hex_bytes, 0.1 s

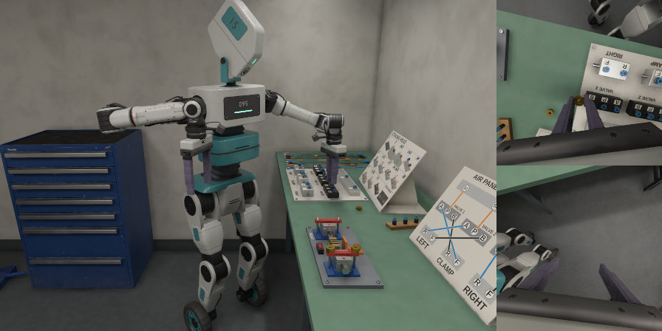R -171 394 1074, 0 100 0, -38 0 -92, 100. L 357 498 1400, 0 100 0, -33 0 94, 24. Base. Camera 602, 0 29 96, 100 2 0

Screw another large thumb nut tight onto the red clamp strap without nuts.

80080080080080080037B800800800800800800E698BC8007E3
